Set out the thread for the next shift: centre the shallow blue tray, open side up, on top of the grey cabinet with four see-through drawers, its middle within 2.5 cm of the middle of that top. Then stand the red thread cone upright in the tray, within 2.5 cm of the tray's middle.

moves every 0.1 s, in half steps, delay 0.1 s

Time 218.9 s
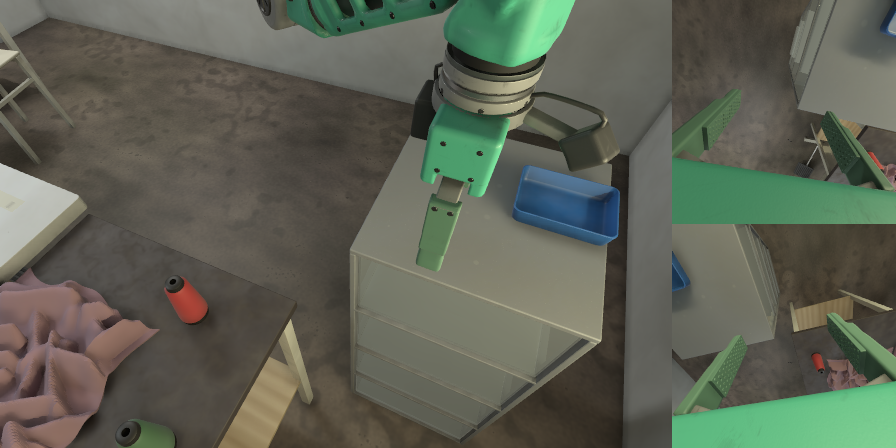C552 R523578313501600500459501409104e483551390 L566590438500600499458499409104e521550518

hold
R504500504
R510500508500500500496
R522502515
R533502521500500500492e506492510 Le500502500
R545504527e508488514 Le500504500
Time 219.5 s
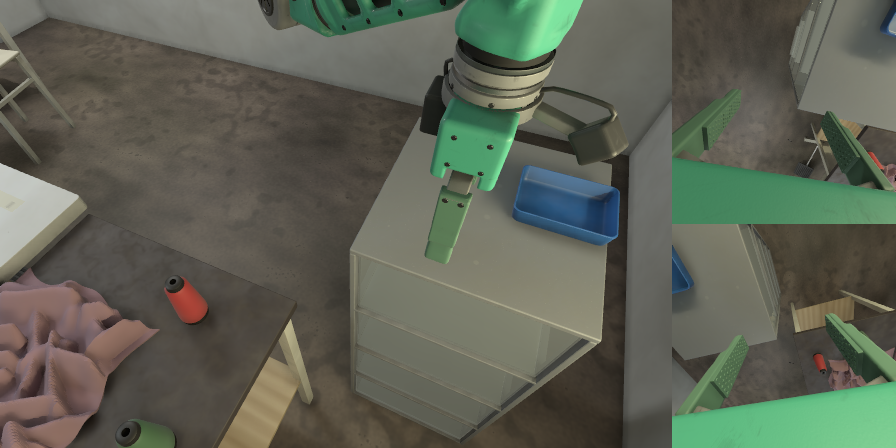C552 R526579315501600500459501409099e483551391 L566590438500600499458499409104e521550518

R557506532500500500495
R567510538
R575510540500500500494
R577512542
R577516542500500498494
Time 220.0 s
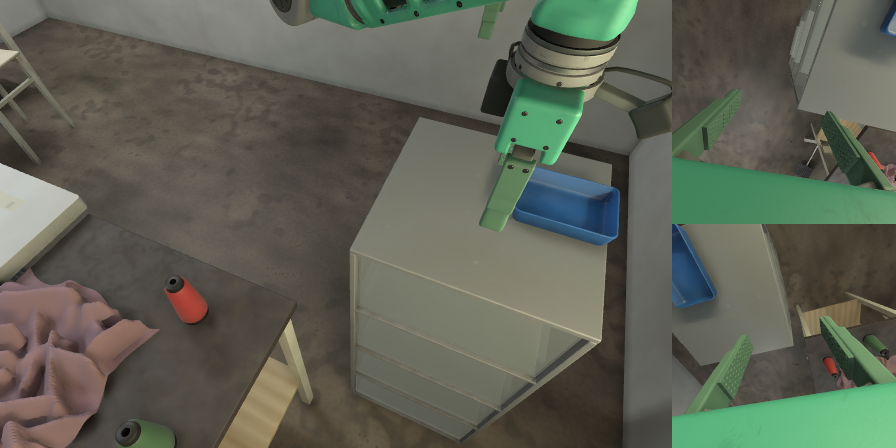C552 R542580324500600500459500409085e487551393 L566590438500600499458499409104e521550518

R575520544
R573522542500500500495
R573526542
R573532544500500500494
R571538544
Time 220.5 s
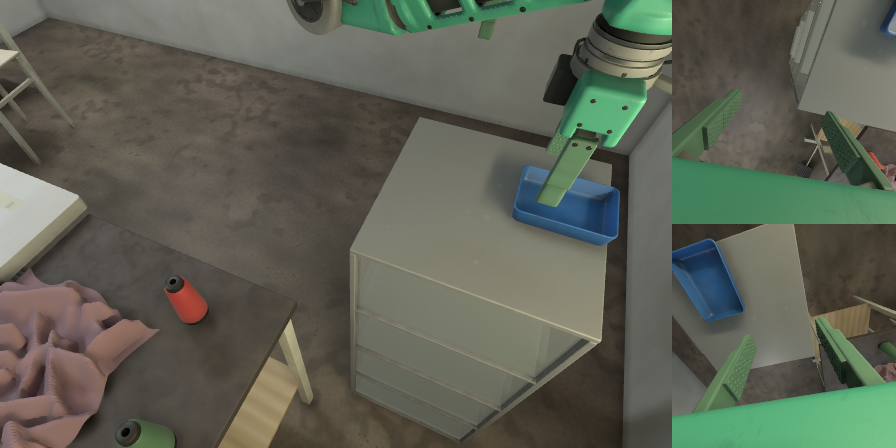C552 R560586335500600500459500409074e494554394 L566590438500600499458499409104e521550518

R571540542500500498494
R567544538
R563548536500500498494
R557556532
R553564529500500498495
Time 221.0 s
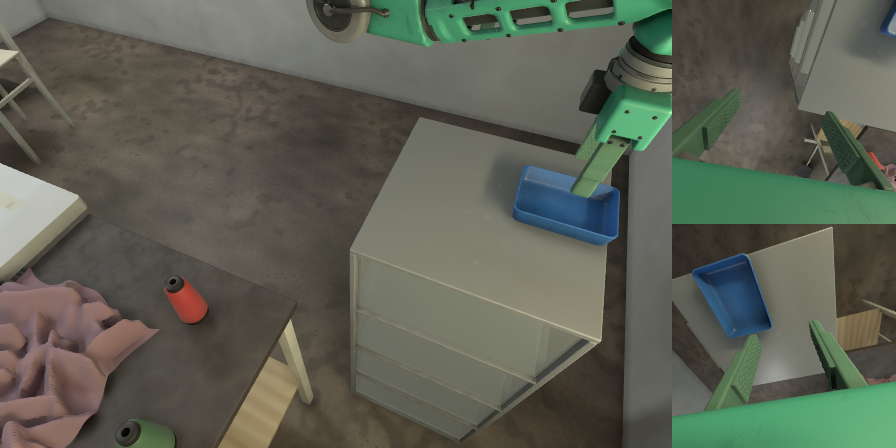C552 R576596344500600500459500409060e501558396 L566590438500600499458499409104e521550518

R543568523
R530568517
R518564512
R508556508500500500497
R502542504
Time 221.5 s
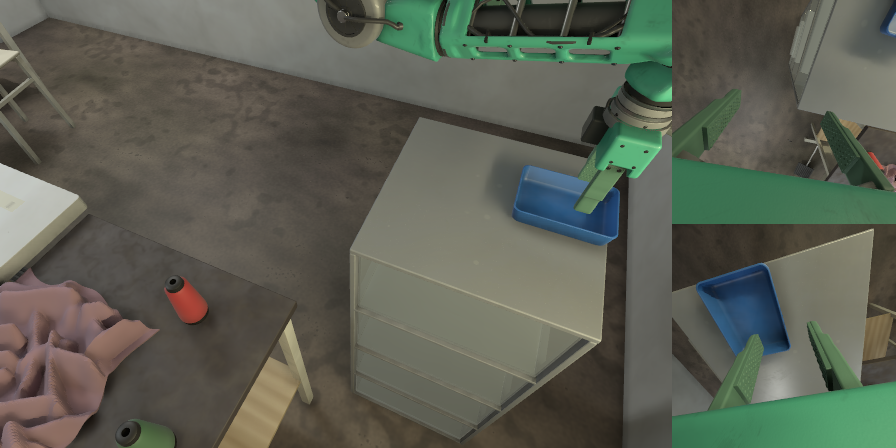C552 R586613350501600500459501409054e505560397 L566590438500600499458499409104e521550518

R500528502
R502514500
hold
hold
R500500500500500500497
R500506498502500498500
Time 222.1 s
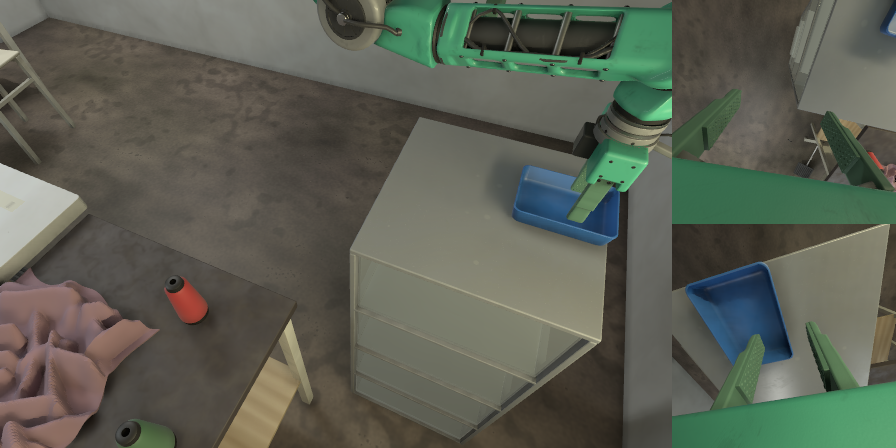C552 R586618350500600500459500409052e505561397 L566590438500600499458499409104e521550518

R500512498502500498491
R500524500504500498500
R500536502504500498485
R500546504506500498500
R500550506508500498494
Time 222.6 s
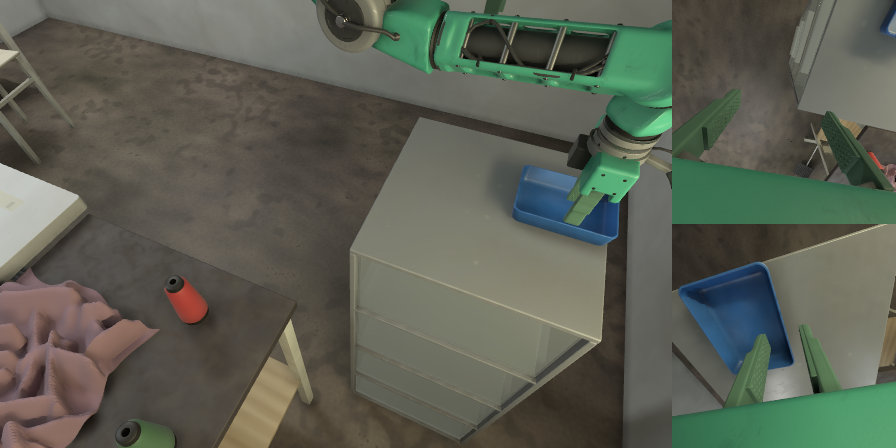C552 R586624350502600503459504409037e505562397 L566590438500600499458499409104e521550518

R502544504508500496500
R500538502506500496497
R498528502
R500518502
R502508500
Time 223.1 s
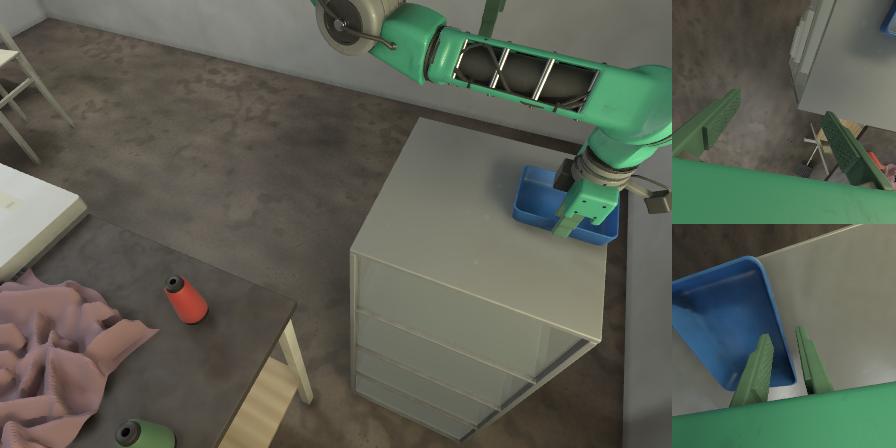C552 R586633351504600508459509409029e504563396 L566590438500600499458499409104e521550518

hold
hold
R500500500502500500471
hold
hold
hold
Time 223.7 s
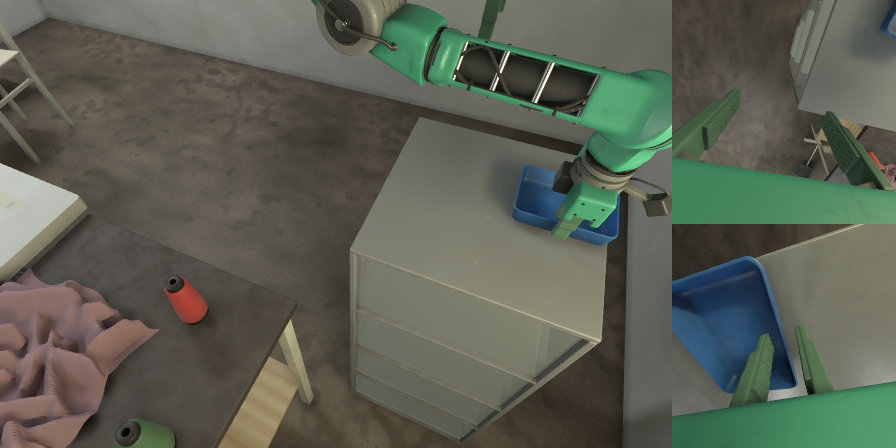C552 R586634351504600509459510409029e505563396 L566590438500600499458499409104e521550518

hold
hold
hold
hold
hold
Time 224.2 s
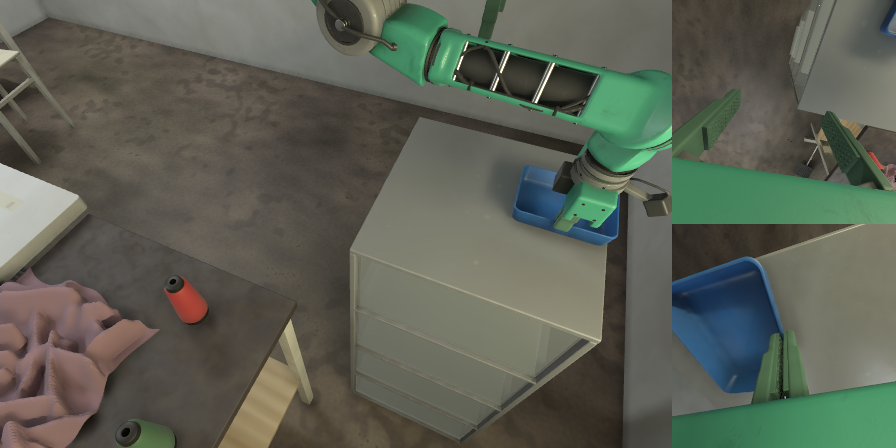C552 R586634351504600509459510409003e505563396 L566590438500600499458499409104e521550518

hold
hold
hold
hold
hold
R498496498
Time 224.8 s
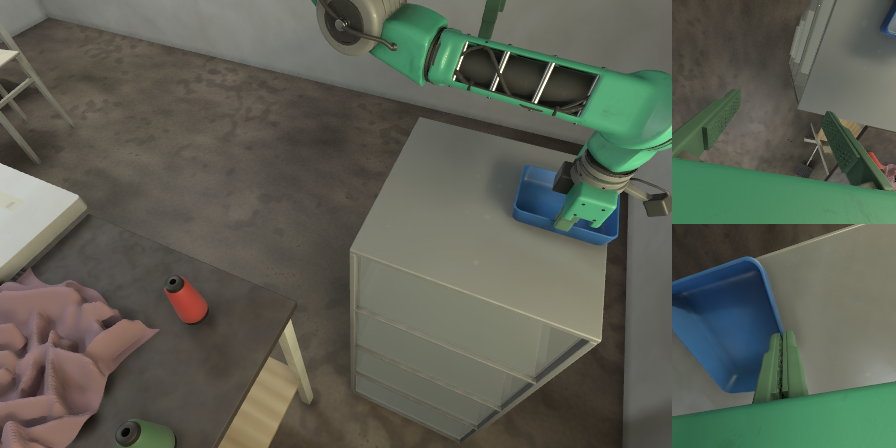C552 R586634351504600509459510409002e505563396 L566590438500600499458499409104e521550518

R498492498
R496486500
R494484500
R488480502
R478476505500500500500
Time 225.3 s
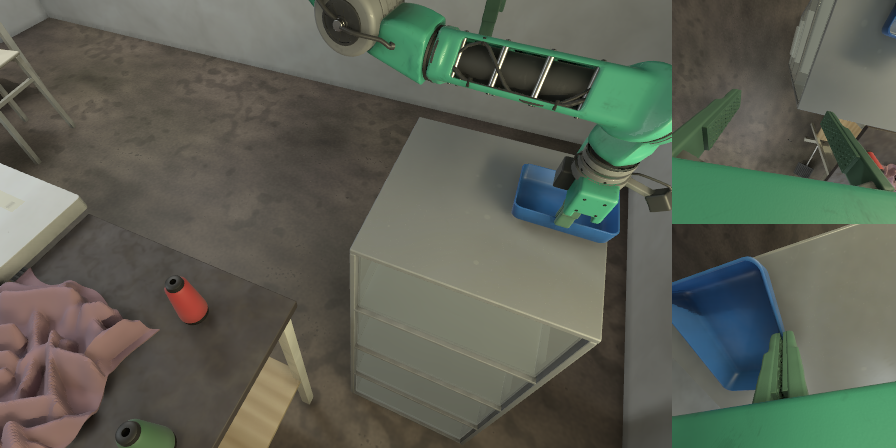C552 R585631351504600508459509409002e504563396 L566590438500600499458499409104e521550518

R470476505
R462482507
R456486507
R454490507
R450496507
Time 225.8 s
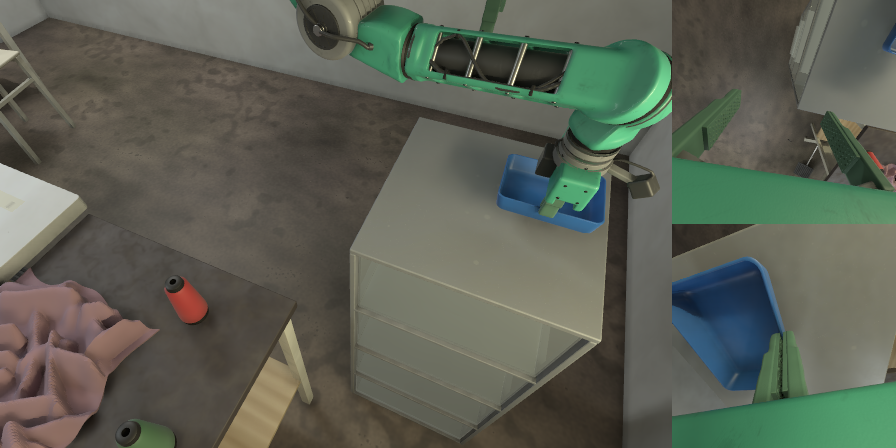C552 R577626352505600508460509409002e497566399 L566590438500600499458499409104e521550518

R450500509
R452504509
R454508511
R454514509
R456518509
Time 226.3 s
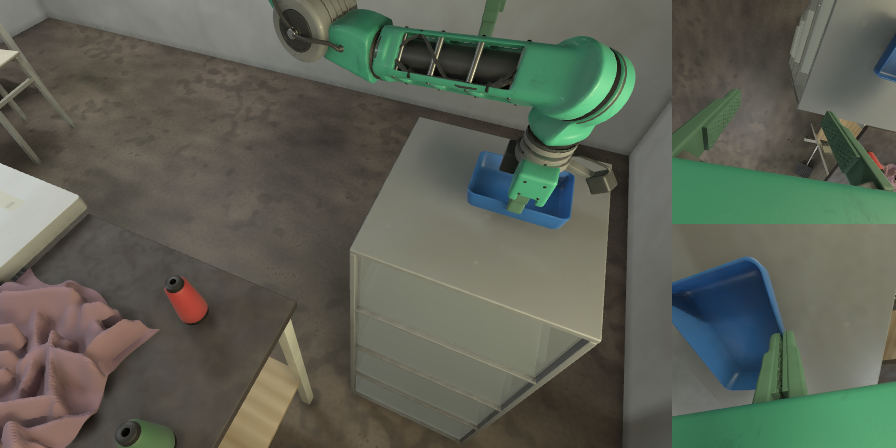C552 R565627355504600508459509409002e488570405 L566590438500600499458499409104e521550518

R466522507
R478522505
R488522502
R492520502
R496514500
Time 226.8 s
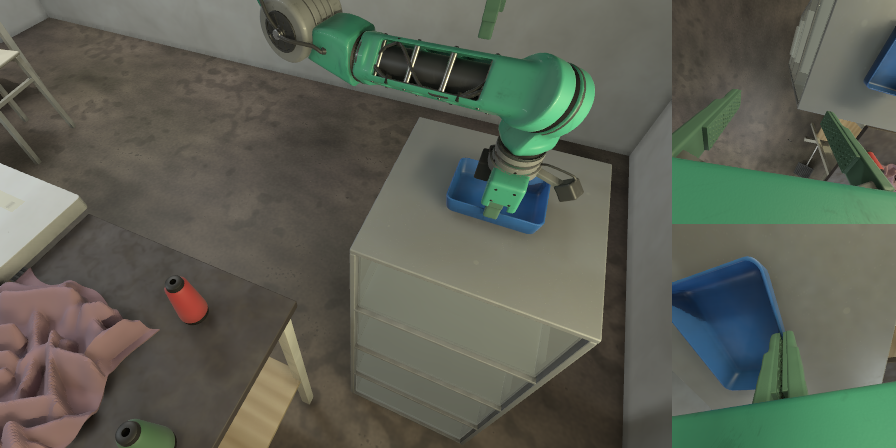C552 R558632356504600508460509409002e482572408 L566590438500600499458499409104e521550518

R498508500
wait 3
R500502500498500500527
hold
hold
R500500500
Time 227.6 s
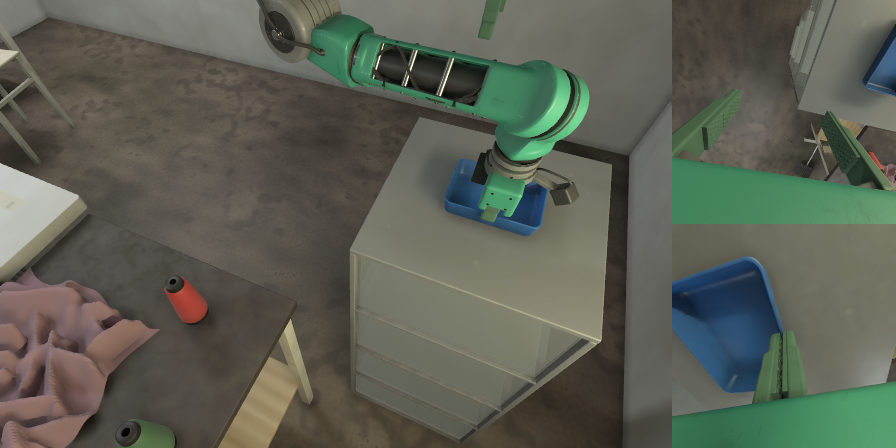C552 R558634356504600509460510409002e481572409 L566590438500600499458499409104e521550518

hold
hold
hold
hold
hold
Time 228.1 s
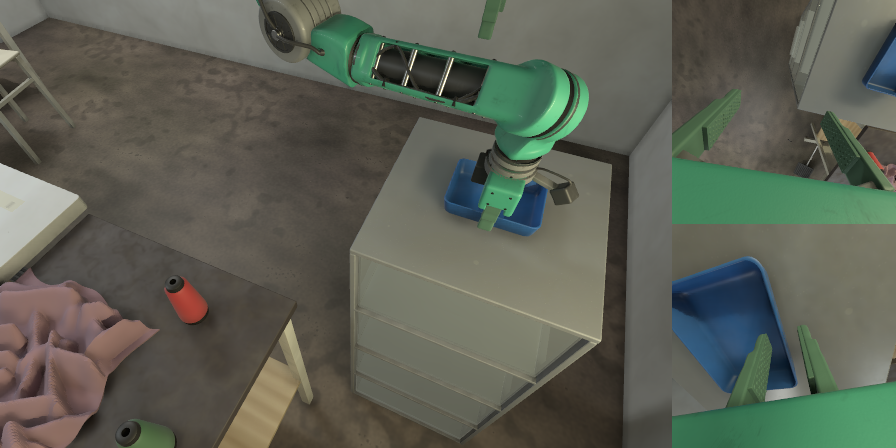C552 R558634356504600508460509409033e481572409 L566590438500600499458499409104e521550518

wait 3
R500492500
R500484498
R500470498
R498458496500500500505
R492444496500502500500
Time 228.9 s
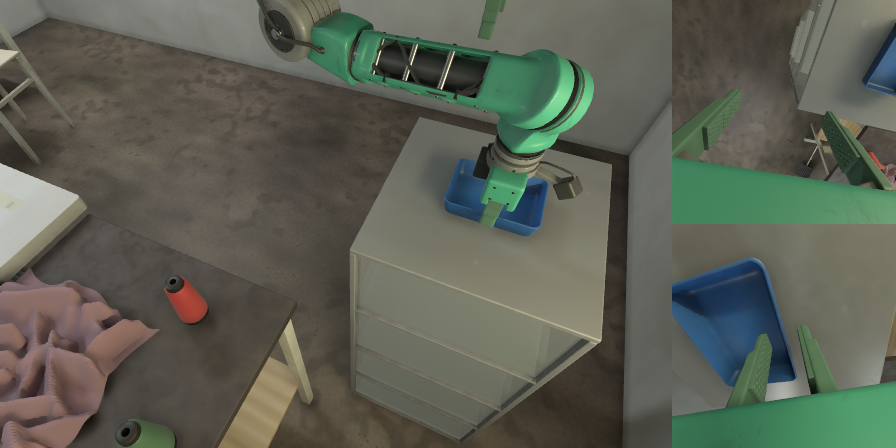C552 R558630356504600508460509409033e481572409 L566590438500600499458499409104e521550518

R478436493500506500514
R460434491500516502500
R446440487500526502522
R434450486500532502500
R426458484500534504515
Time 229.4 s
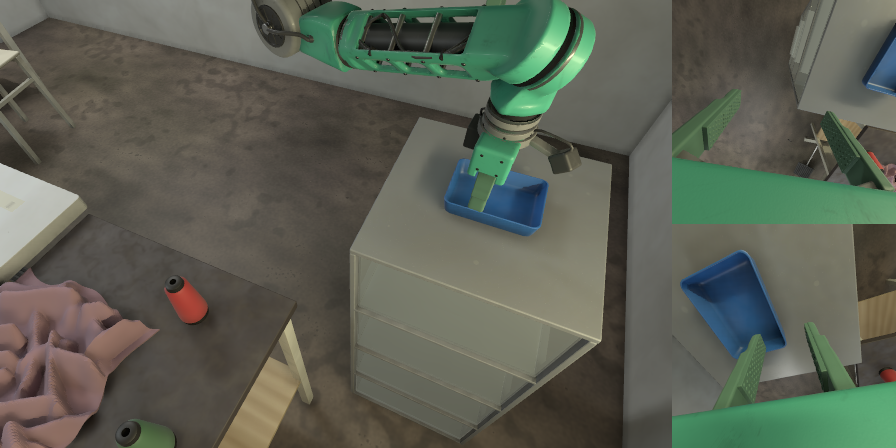C552 R549615353505600507448509415054e478571410 L566590438500600499458499409104e521550518

R420466484500534504500
R420472484500532504513
R418478486500532502500
R416480488500534502514
R414484490500534504500
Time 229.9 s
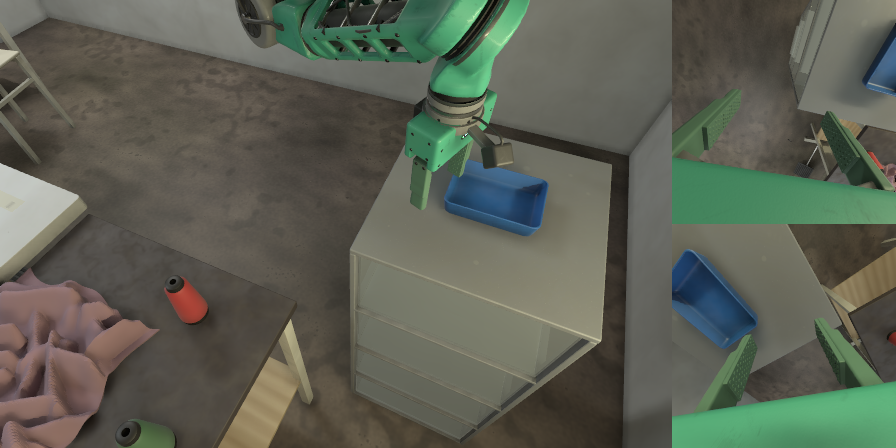C552 R532607350505600505428508431074e470570416 L566590438500600499458499409104e521550518

R412486490500534504513
R410488490500532504500
R406492491500532504513
R410494490500532502500
R412498488500534502508
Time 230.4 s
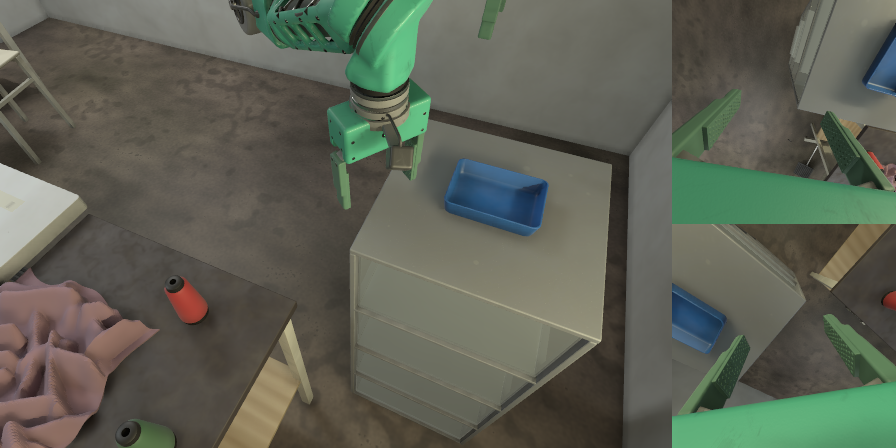C552 R507604347505600504410506457099e465569424 L566590438500600499458499409104e521550518

R414502490498534504500
R412502492498534504500
R410504494500532504500
R408506492500532504500
R410508490500532504500
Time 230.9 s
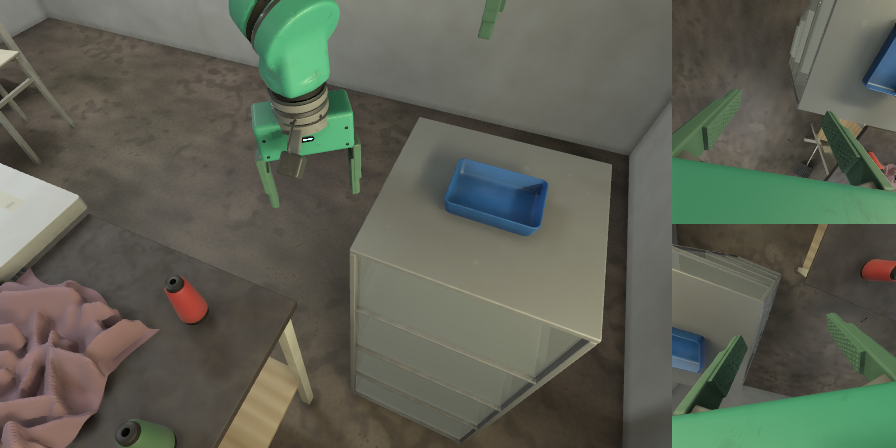C552 R485604345504600502401504484104e465569431 L566590438500600499458499409104e521550518

R412510492498532502500
R412510492498532502500
R414510492500534504500
R414512492500534504500
R414514492500532504500e512500490
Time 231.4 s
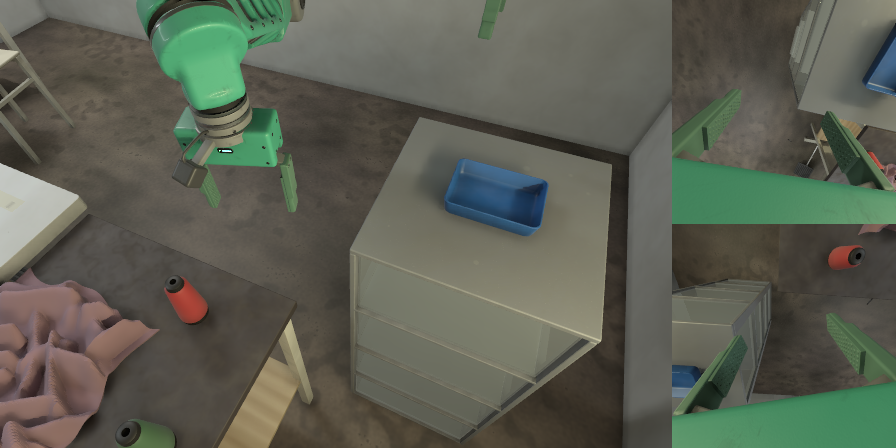C552 R466606343503600501401503510104e468570432 L566590438500600499458499409104e521550518

R418516492498530502500e510502486
R428514490498528502500e506504482
R442514490498524502500e502506482
R452512493500518504500
R468508495500512502500
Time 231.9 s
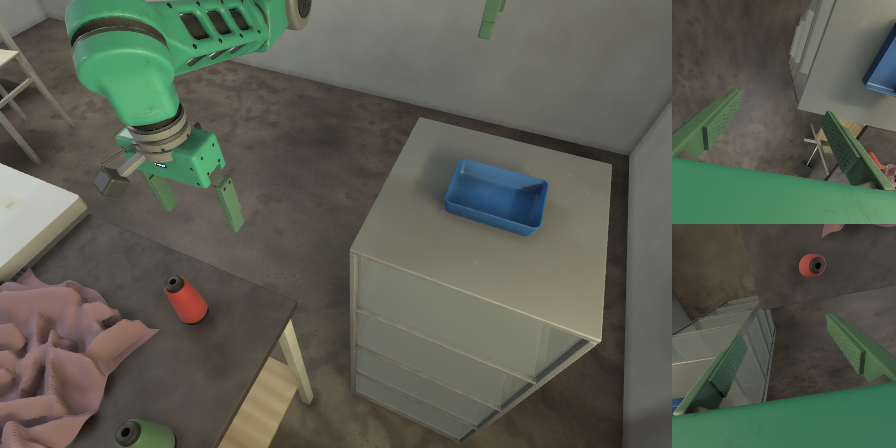C552 R447610341501600499406502535104e470571428 L566590438500600499458499409104e521550518

R480506499500508502500
hold
R498500500
hold
hold
hold
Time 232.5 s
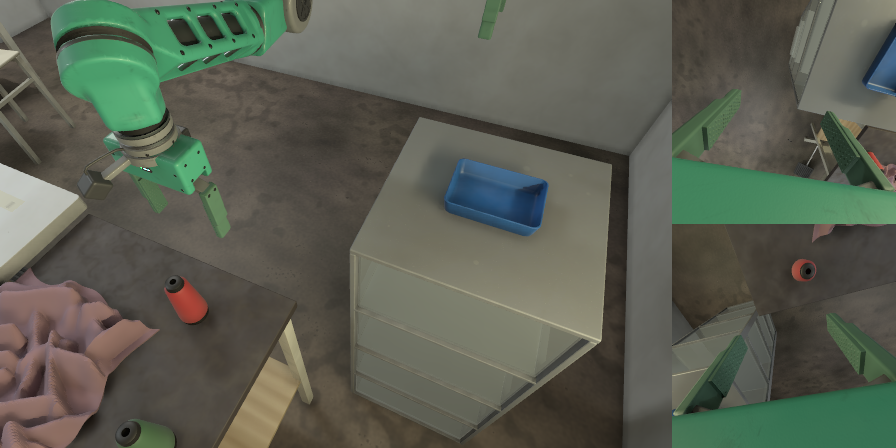C552 R442611340500600499408500540104e470571427 L566590438500600499458499409104e521550518

R496504500
R488506500
R478510499
R470514495
R462522491
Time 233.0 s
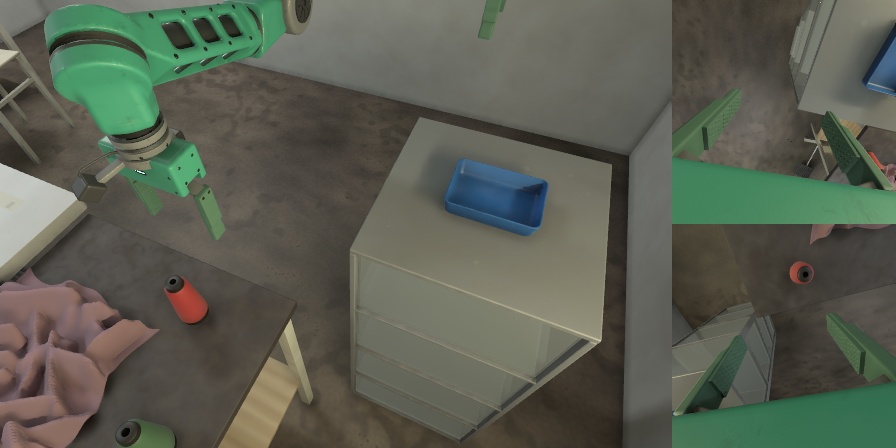C552 R439612340500600499408500540104e470571426 L566590438500600499458499409104e521550518

R454530491
R452538489
R454546491
R462554491
R470560491
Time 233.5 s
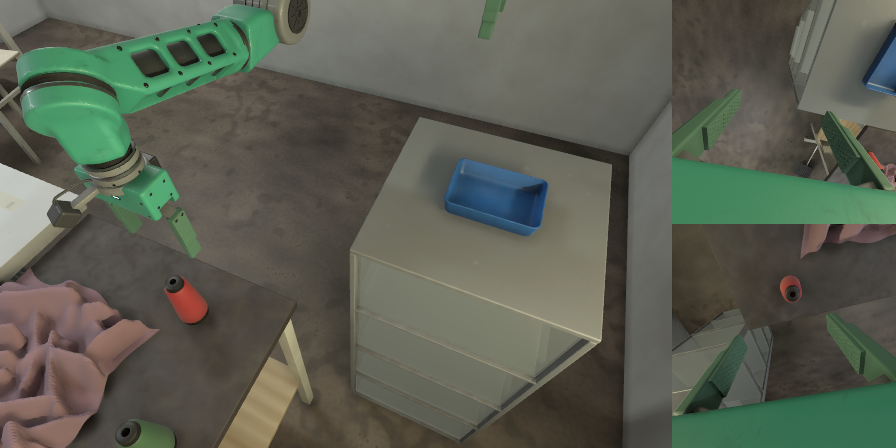C552 R429620338500600500408500540104e469573421 L566590438500600499458499409104e521550518

R478566493
R480568497
R486564498
R492556498
R498546498
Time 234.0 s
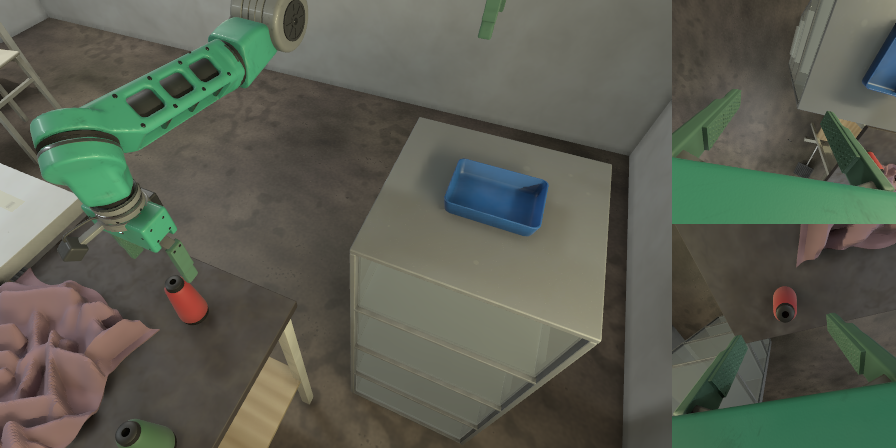C552 R423637336500600500408500540104e468575419 L566590438500600499458499409104e521550518

R498538498
R498526498
R500514498
R500506500
R500502500
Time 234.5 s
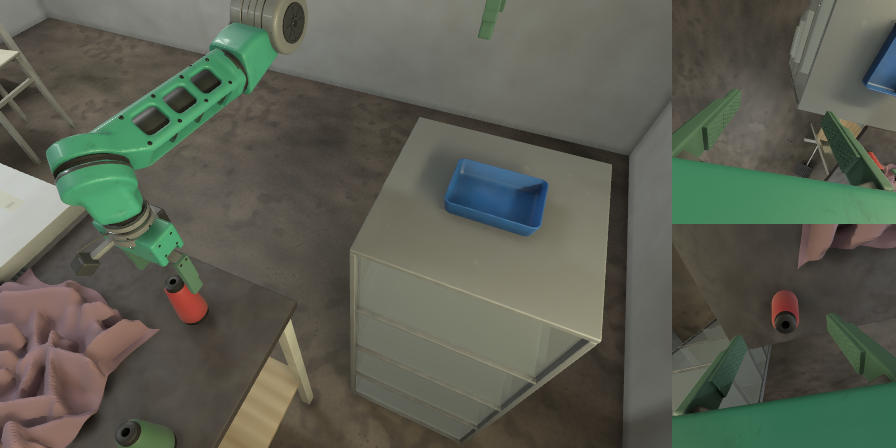C552 R423645336500600499409500540104e467575418 L566590438500600499458499409104e521550518

hold
hold
R498506500
R498516500500500500491
R498530502
R500540502500500500483
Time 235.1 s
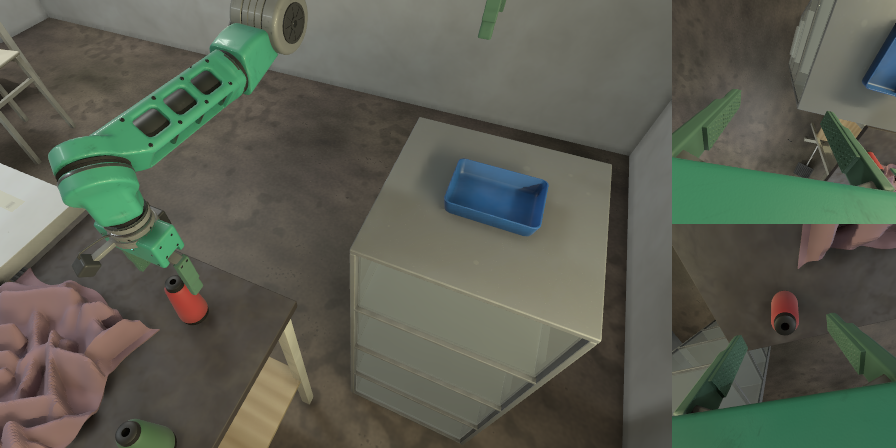C552 R423646336500600499408500540104e467575418 L566590438500600499458499409104e521550518

R500550504
R498554502500500500477
R498552500
R498546498498500500484
R500534498
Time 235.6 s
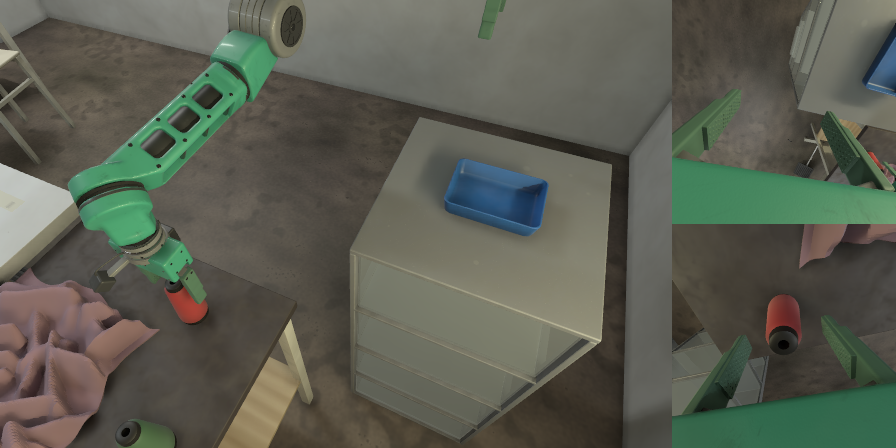C552 R422658336500600500408500540086e466576417 L566590438500600499458499409104e521550518

R502522502
R502510502
R500504500
hold
R498500500500500500460
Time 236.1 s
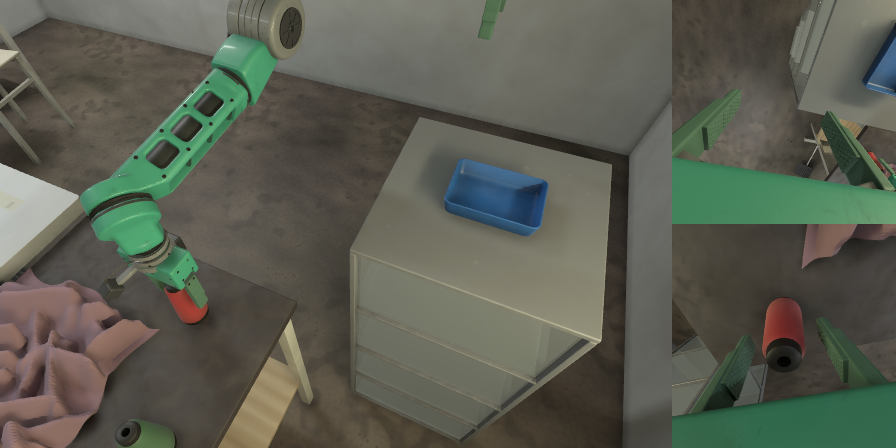C552 R422663336500600499408501540078e466576416 L566590438500600499458499409104e521550518

R500500500500500500460
R500500500500500500460
hold
hold
R500498500500500500460
R500500500500500500460
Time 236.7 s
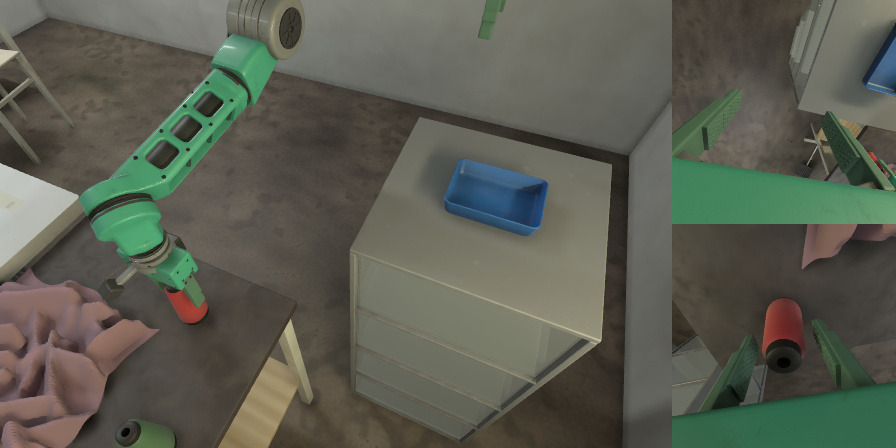C552 R422663336500600499408501540063e466576416 L566590438500600499458499409104e521550518

R500500500500500500460
R500500500500500500460
R500500500500500500490
R500500500500500500490
R500500500500500500490
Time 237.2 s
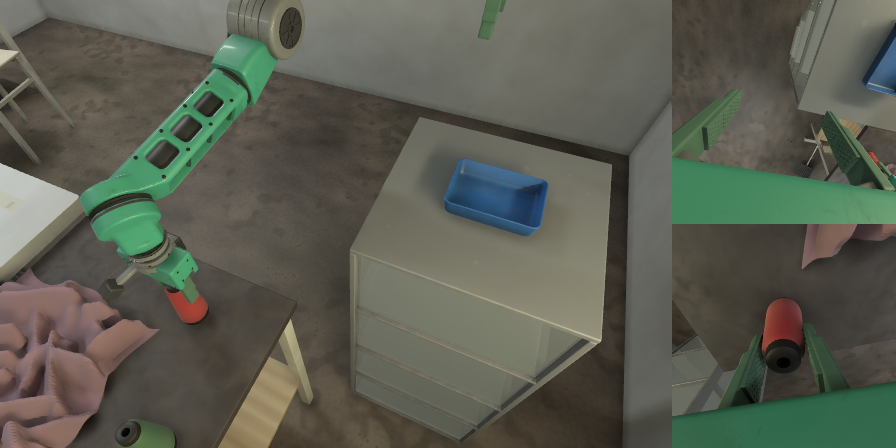C552 R422663336500600499408501540044e466576416 L566590438500600499458499409104e521550518

hold
hold
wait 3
R500494500
R500486498
R500474498
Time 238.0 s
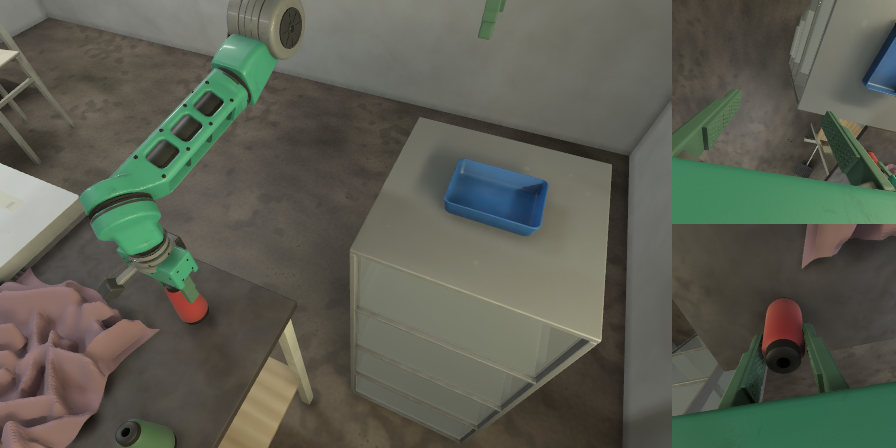C552 R422663336500600499408501540043e466576416 L566590438500600499458499409104e521550518

R500464500
R502454502
R502444500
R504432498
R508424498
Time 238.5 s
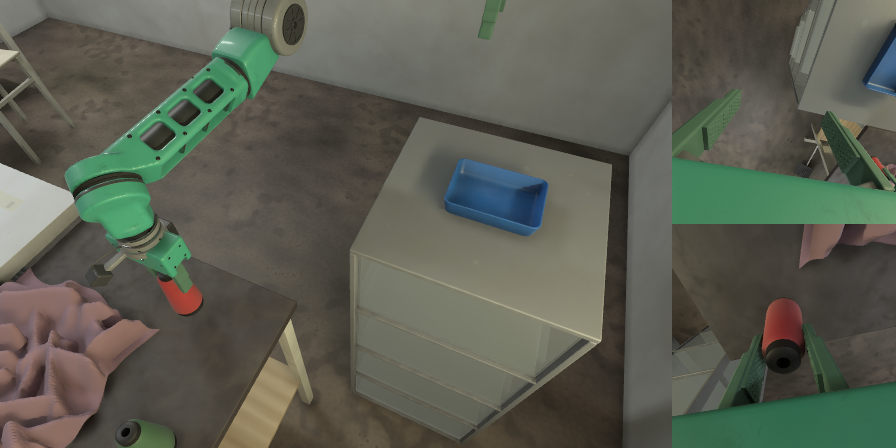C552 R423652336500600499408501540043e467576418 L566590438500600499458499409104e521550518

R514418500502496500500
R518416500502492500500
R524416499502484500500
R528418499500478498500
R534424501500476498500
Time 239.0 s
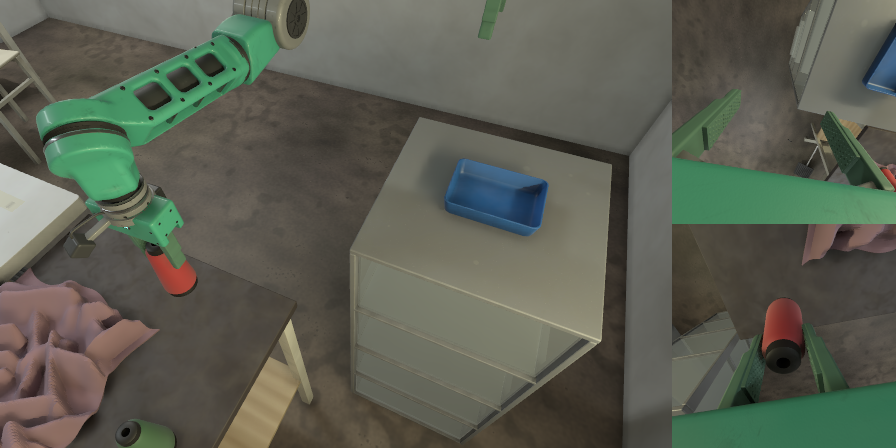C552 R427631336500600499406500533043e468574420 L566590438500600499458499409104e521550518

R540428501500476500500
R550428501502474500500
R558430500502474500500
R564438502502474500500
R570446506500474500500
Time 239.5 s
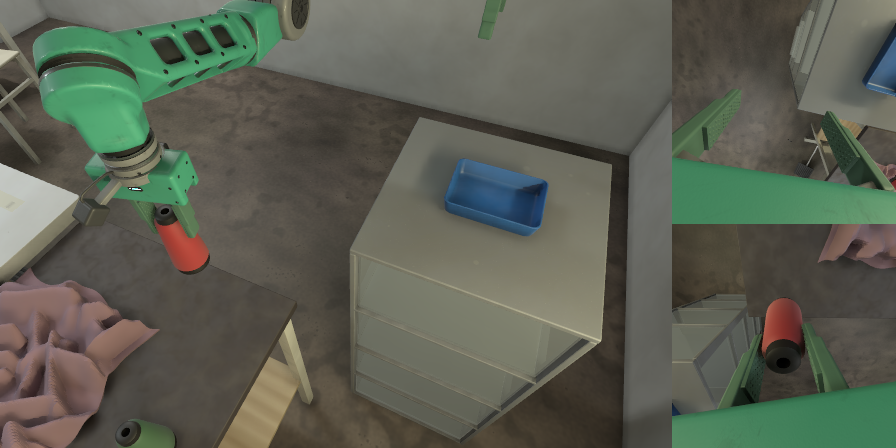C552 R438613337500600499401500513043e469572423 L566590438500600499458499409104e521550518

R576454506500474498500
R578456504500476498500
R580460502502476498500
R580468506502476500500
R582472508500474500500
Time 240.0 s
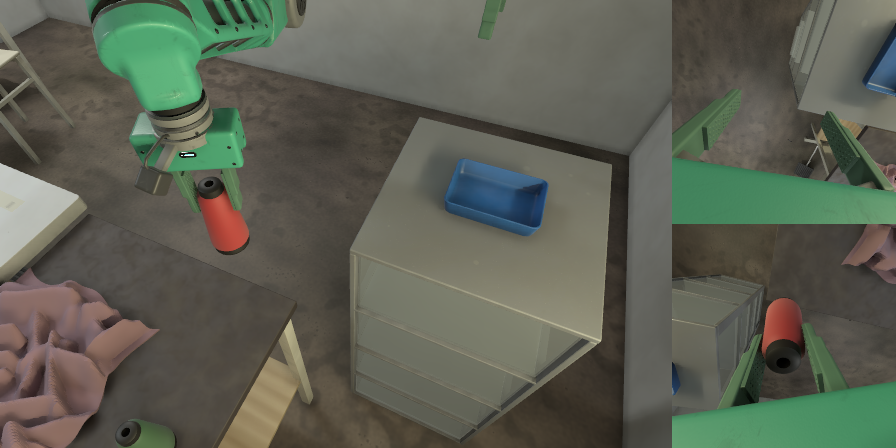C552 R457602338500600500400500491043e469569426 L566590438500600499458499409104e521550518

R582474510500474500500
R584478512500474498500
R586484514500476498500
R586490516500476498500
R586490516500476500500
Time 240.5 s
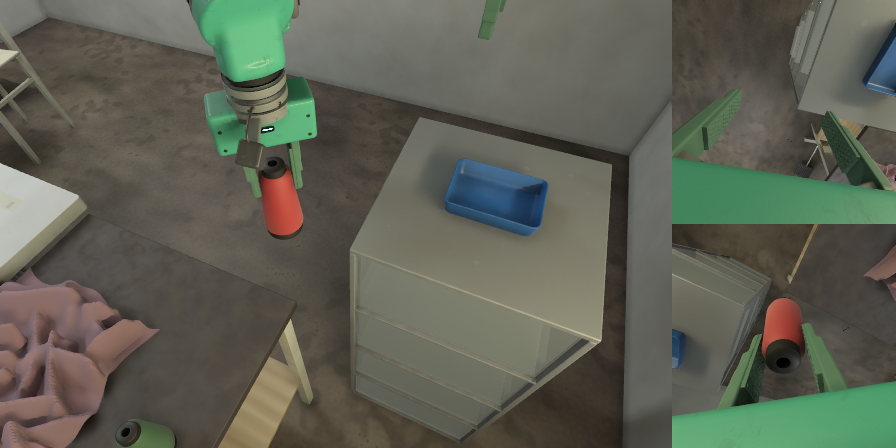C552 R478597341500600499405500470043e467567428 L566590438500600499458499409104e521550518

R586492516500474500500
R585492518502474498500
R583492518502474498500
R585490518500476498500
R587490518500476500500
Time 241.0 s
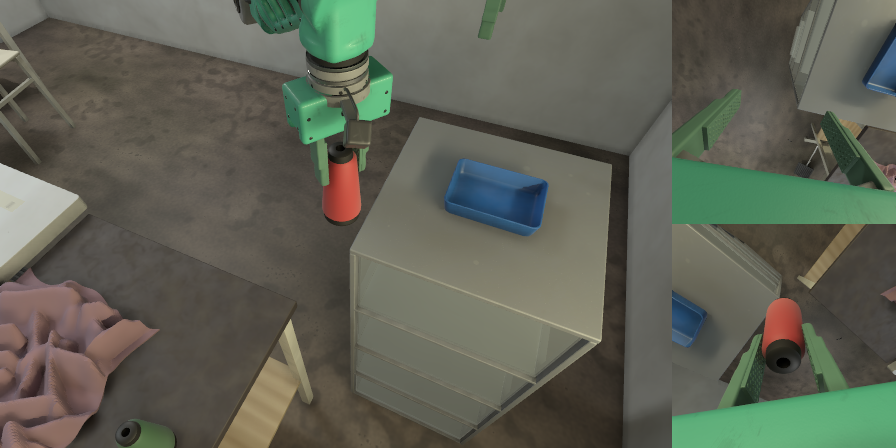C552 R499595345500600500414500450043e465566426 L566590438500600499458499409104e521550518

R585492522500476500500
R585492524500474498500
R583494526500474498500
R583494528500474498500
R583494532500476500500
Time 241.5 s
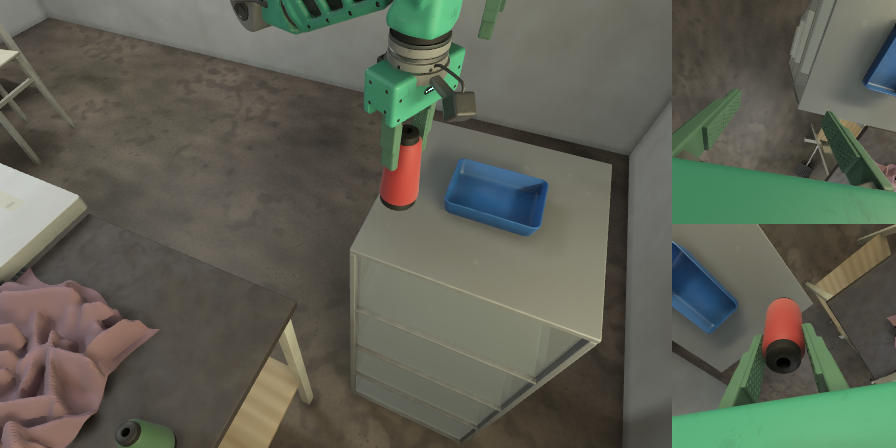C552 R520593351500600500426500432043e467566421 L566590438500600499458499409104e521550518

R581496532500476500500
R579498532502476500500
R581500532502474498500
R583502532500474498500
R581506532500476498500
